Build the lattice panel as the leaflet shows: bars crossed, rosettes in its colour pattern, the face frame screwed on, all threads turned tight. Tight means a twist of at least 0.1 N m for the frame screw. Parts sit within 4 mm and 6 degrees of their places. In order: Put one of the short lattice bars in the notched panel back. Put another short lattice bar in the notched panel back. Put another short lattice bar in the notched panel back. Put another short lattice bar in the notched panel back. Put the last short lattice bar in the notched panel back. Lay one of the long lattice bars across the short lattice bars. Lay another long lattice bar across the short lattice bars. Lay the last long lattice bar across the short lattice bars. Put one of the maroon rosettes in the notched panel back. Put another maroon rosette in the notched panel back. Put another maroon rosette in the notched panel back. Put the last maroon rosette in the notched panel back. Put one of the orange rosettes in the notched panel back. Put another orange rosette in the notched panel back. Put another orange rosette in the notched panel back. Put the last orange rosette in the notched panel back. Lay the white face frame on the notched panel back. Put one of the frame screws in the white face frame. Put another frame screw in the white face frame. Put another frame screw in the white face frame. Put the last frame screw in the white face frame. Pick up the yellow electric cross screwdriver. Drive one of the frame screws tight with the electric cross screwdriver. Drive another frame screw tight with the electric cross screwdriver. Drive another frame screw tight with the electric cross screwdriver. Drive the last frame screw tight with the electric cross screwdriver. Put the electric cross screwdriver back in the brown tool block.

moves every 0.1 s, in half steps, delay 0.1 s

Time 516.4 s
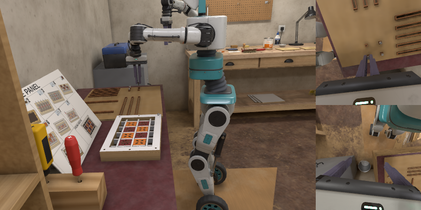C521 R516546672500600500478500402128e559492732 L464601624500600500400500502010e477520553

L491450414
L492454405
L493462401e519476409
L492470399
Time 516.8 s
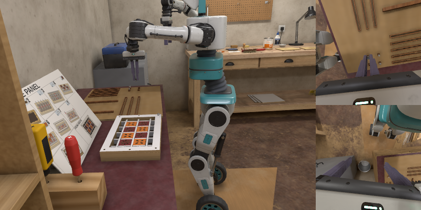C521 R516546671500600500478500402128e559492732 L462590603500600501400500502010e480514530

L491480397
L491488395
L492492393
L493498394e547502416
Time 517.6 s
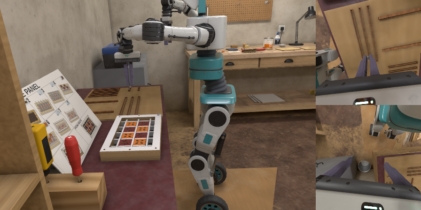C521 R516546672500600500478500402128e559492732 L459587560500600501400500502010e497516497

L493502394
L491500395
L490496393
L490494393498500501500
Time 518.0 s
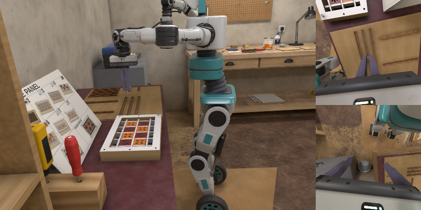C521 R516546672500600500478500402128e559492732 L457587537500600501400500502010e510519485

L490496393
L491498395
L491504395
L491512395
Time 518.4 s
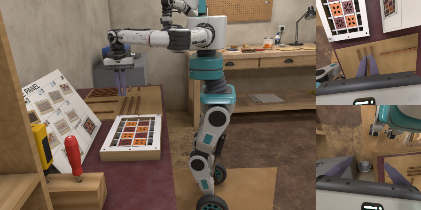C521 R516546672500600500478500402128e559492732 L455587511500600501400500502010e523523477

L492532405
L492552422
L494556447497500499500
L497544473
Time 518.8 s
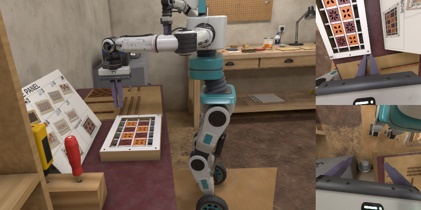C521 R516546671500600500478500402128e559492732 L454595494500600501400500502010e527525475

L499526492
L499510498
hold
hold
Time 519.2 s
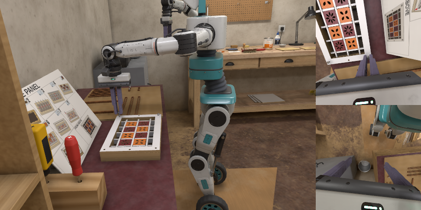C521 R516546672500600500478500402128e559492732 L454599492501600500400501502010e527525475

hold
L501506502
L501510504
L501508504
L499502504
L499500503
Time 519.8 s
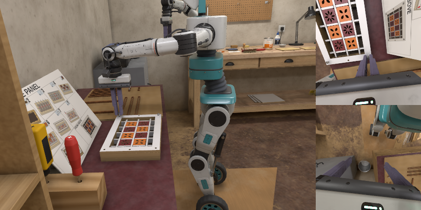C521 R516546671500600500478500402128e559492732 L454601493501600500400501502010e526526475

L497500499
hold
L501502496
L503502497
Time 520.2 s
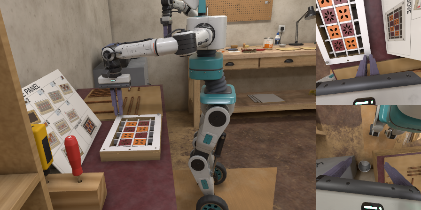C521 R516546672500600500478500402128e559492732 L454601493501600500400501502010e526526475

L504500501
L501500504
L498502501
L498508501
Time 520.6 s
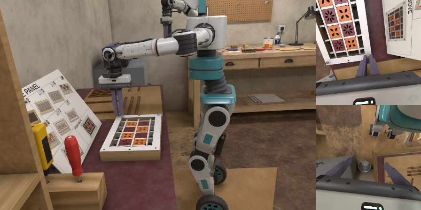C521 R516546672500600500478500402128e559492732 L454601493500600500400500502010e527526475

L500510500
L500508500
hold
hold
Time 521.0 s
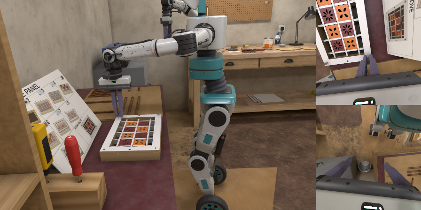C521 R516546672500600500478500402128e559492732 L454603493501600500400501502010e526526475

hold
L500500500501500502510
L500500500501500502508
L500500500500500500500
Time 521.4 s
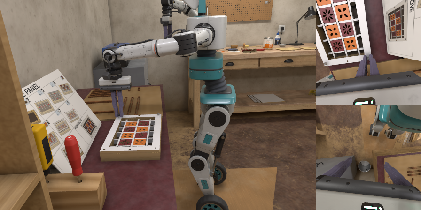C521 R516546672500600500478500402128e559492732 L454603493500600500400500502013e527526475

hold
L500494500
L500482500
L500472511
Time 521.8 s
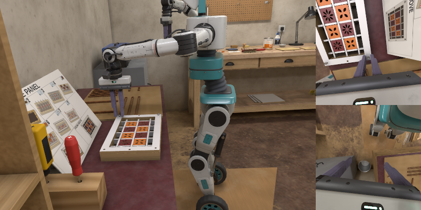C521 R516546671500600500478500402128e559492732 L454601493500600500400500502018e527526475

L499470532
L496466561500500500504
Re500500500 L494464585e470484513
L495466599500500500500e462476520
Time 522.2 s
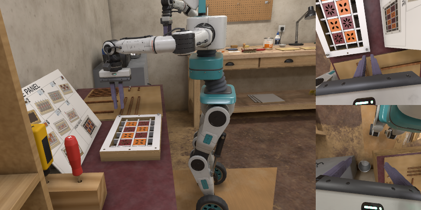C521 R516546671500600500478500402128e559492732 L454595502500600500400500502019e525525476

L495466606e459480521
L497472607e452484527
L497478607e448480533
L496482608
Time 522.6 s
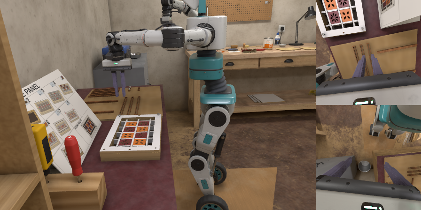C521 R516546671500600500478500402128e559492732 L452588525500600500400500502022e516521481

L498490609
L499498611
L499502611
L498504609
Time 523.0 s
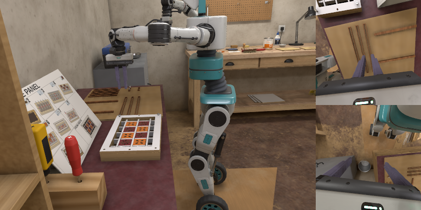C521 R516546671500600500478500402128e559492732 L452586549500600500400500502022e503517491

L500504608e444486571
L498502609e448484576
L497500611e452488581
L496498609e456492586
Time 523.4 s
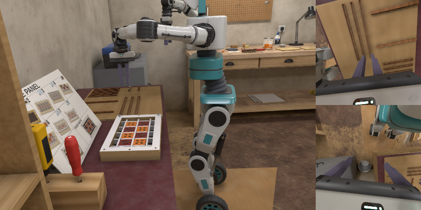C521 R516546672500600500478500402128e559492732 L451587576500600500400500502022e488514511

L496498609
L494502608
L494512608
L495528601
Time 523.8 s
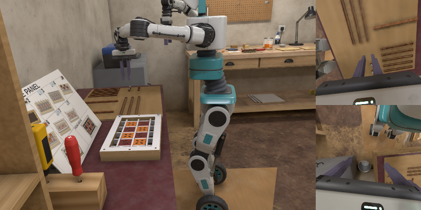C521 R516546672500600500478500402128e559492732 L450587596500600500400500502022e481513526

L496550586e486522579
L499558562e492522560
L499548532
L500532511
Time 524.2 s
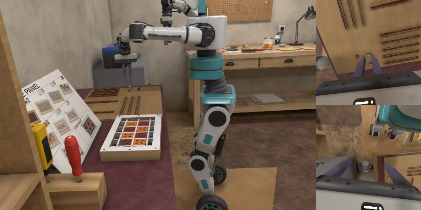C521 R516546672500600500478500402128e559492732 L449598613500600500400500502022e477518544

L499514503
L500504500500500500500
hold
hold
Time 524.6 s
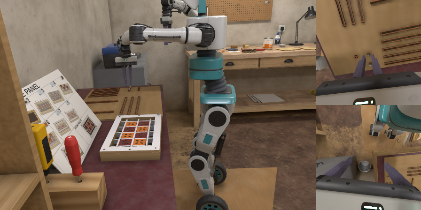C521 R516546672500600500478500402128e559492732 L449600614500600500400500501022e477520545

L500514500
L500530500
L500536500
L500532500
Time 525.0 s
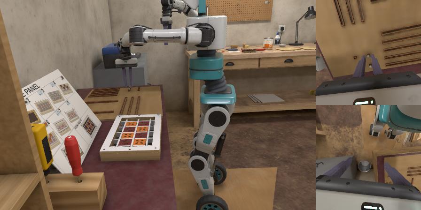C521 R516546672500600500478500402128e559492732 L449605614500600500400500502022e477522546

L500518500
L500506500
hold
L500500500500500500478
hold
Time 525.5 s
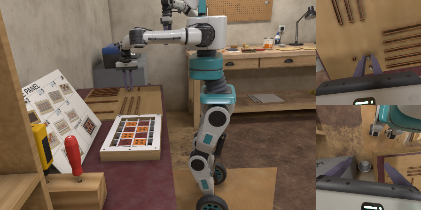C521 R516546672500600500478500402128e559492732 L449608614500600500400500502022e477524546

hold
hold
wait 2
L500494500
L502482499
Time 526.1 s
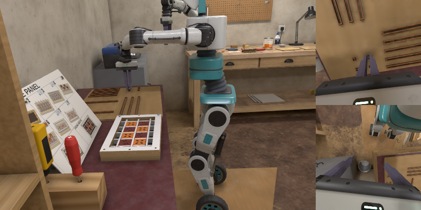C521 R516546672500600500478500402128e559492732 L449607614500600500400500502010e477524546

L502472493
L504466486
L510458467
L519450438e509464435
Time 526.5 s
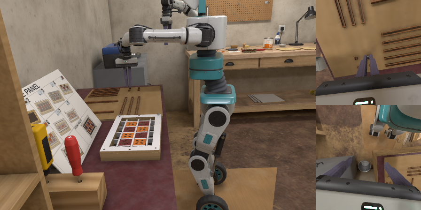C521 R516546672500600500478500402128e559492732 L450601612500600500400500502010e477522544

L523446415e517462411
L526450406e524468407
L526456404
L526462400499500498500
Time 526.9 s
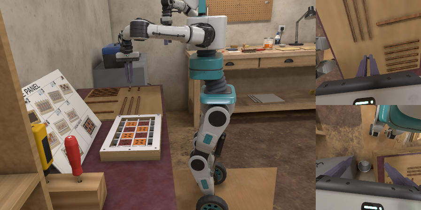C521 R516546671500600500478500402128e559492732 L455590594499600501400499502010e481514526

L527468397
L527476395
L526484393
L525490391499500498500e567510413
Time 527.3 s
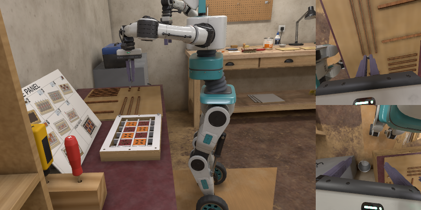C521 R516546671500600500478500402128e559492732 L461584572499600501400499501010e491513505

L523496392e571514420
L523502392e576518427
L523506392
L523508392498500501500
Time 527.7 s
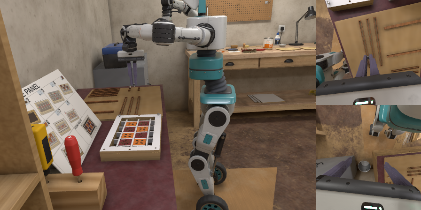C521 R516546671500600500478500402128e559492732 L466584548500600502400500501010e507516487

L524510394
L523510392
L522510393
L523510392
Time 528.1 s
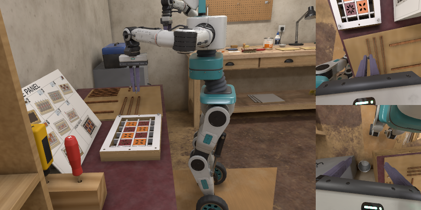C521 R516546672500600500478500402128e559492732 L472586525499600501400499501010e526523475

L524506394
L523502392e574528487
L523500392e565530492
L523498392
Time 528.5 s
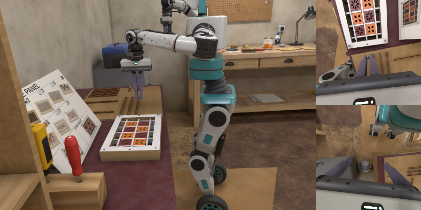C521 R516546672500600500478500402128e559492732 L478587498499600501400499501010e548531471

L524494394
L524492394
L524490394496500501500e537516502
L523490392
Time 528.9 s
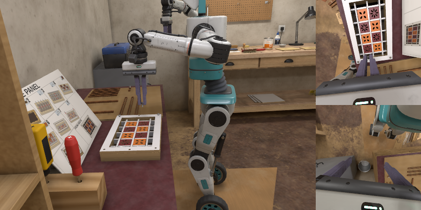C521 R516546672500600500478500402128e559492732 L483585478499600501400499501010e555533470

L524490394
L526490393e515488499
L523492392
L523498392
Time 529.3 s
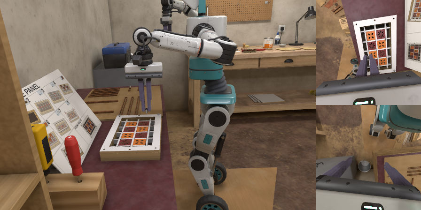C521 R516546672500600500478500402128e559492732 L490583452499600501400499501010e560533471

L524508394
L523520397497500499500
L520540406
L515562423497500499500
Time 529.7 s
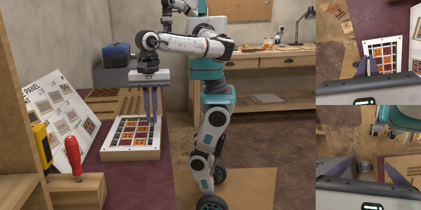C521 R516546672500600500478500402128e559492732 L495586432500600501400500501010e558532470

L509566448
L501554474
L499534492
L499514498
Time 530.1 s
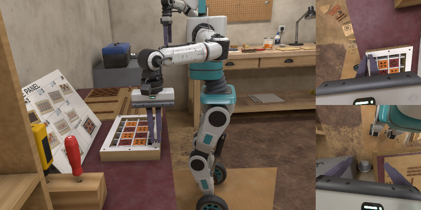C521 R516546671500600500478500402128e559492732 L497599423500600500400500501010e555531470

hold
hold
L498500501
L498504501
L496510499
